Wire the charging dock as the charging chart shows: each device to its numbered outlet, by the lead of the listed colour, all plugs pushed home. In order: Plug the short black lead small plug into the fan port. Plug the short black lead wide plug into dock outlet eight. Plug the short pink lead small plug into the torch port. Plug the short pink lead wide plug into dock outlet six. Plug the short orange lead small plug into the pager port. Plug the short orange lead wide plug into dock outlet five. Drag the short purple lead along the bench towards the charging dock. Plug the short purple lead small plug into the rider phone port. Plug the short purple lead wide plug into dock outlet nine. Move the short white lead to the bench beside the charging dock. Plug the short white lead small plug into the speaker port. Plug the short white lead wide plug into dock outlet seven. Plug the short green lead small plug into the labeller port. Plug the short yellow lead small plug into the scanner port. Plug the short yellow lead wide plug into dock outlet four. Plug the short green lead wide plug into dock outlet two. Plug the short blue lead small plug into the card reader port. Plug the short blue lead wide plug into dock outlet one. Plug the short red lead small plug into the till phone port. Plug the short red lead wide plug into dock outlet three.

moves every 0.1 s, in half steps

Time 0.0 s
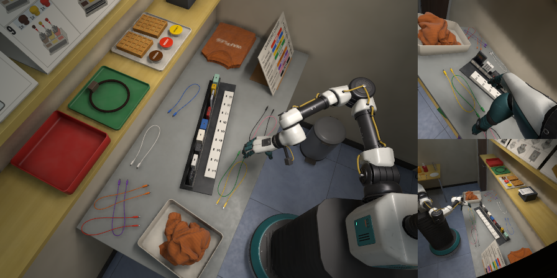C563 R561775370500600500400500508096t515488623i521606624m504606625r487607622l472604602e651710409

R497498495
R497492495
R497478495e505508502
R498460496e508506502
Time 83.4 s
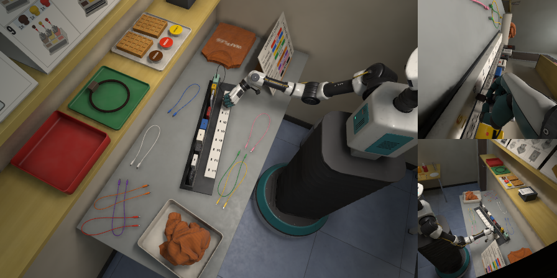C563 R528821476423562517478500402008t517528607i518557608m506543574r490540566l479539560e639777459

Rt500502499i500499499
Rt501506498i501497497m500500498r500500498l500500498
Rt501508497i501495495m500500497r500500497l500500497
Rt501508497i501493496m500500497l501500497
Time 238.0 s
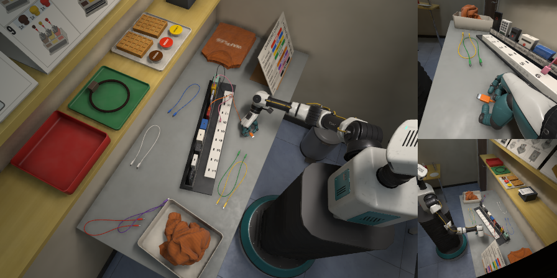C563 R568839431523589461413500450015t517526606i517568608m506544574r490540566l479539559e636769419

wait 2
R500496497
hold
Rt500505500i500495500
hold
Ri500495500
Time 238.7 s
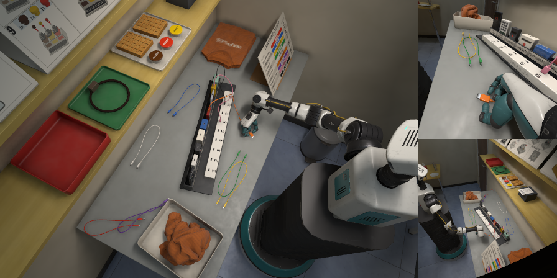C563 R568839431523589461413500450010t517529606i517565608m506544574r490540566l479539559e635769419

Ri501495500
Ri501495500
Rt501501500i501495500
Rt500503500i500495500
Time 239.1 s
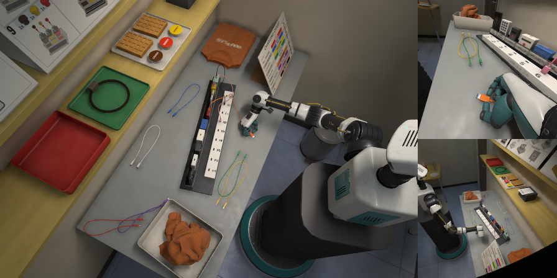C563 R568839431523589461413500450006t517531606i518560608m506544574r490540566l479539559e635769419

R500498497t500500499i500498499r500500499
Rt500503498i500497497m500500497r500500497l500501498
R500500497i501496497l501500497
R500500497t501505498i501495498m500500497r500500497l501500497
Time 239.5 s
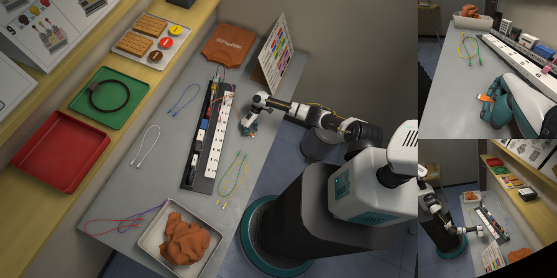C563 R568839431523589461414500450005t518532606i518559608m506544572r490540564l479539557e635769418

R500500497m500500497r500500497l501501498
Rm500500497r500500497l501500498
Rm500500497r500500497l500500498
hold
Rm500500497r500501497l500500498
R500498497
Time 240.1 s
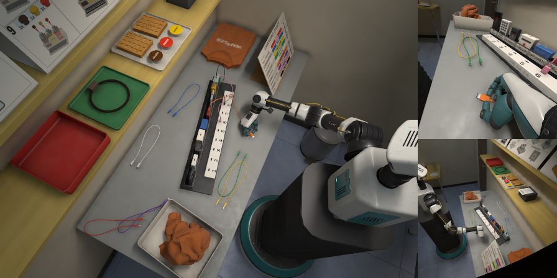C563 R568839431523589461414500450004t518533606i518559608m507544568r490540560l479540554e635769418

Rm500500497r500501497l500501498
hold
Rt499503498m500501497r500501498
Rl500501499
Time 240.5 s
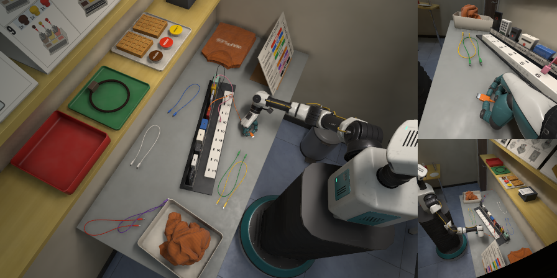C563 R568839431523589461414500450005t518533606i518559608m507544564r490541557l478541552e635769419

R500500497
Rr499502499l500501499
hold
hold
R500490497
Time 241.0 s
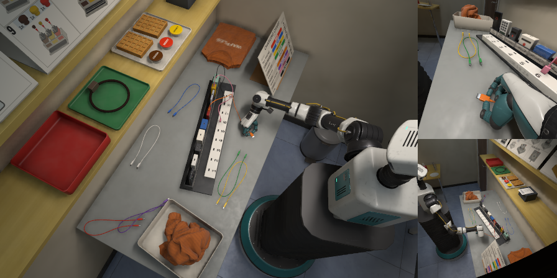C563 R568839431523589461414500450005t518533606i518560608m507545563r490543556l478542551e635769419

R502484496
R500478497
R500476497
R500476497
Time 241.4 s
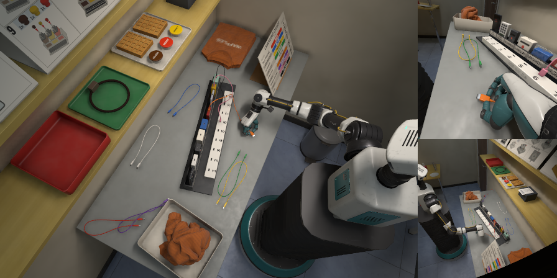C563 R568835431523589461414500450005t517533606i518560608m507545563r490543556l478542551e637768420

R500478497
R500484497
hold
hold
hold
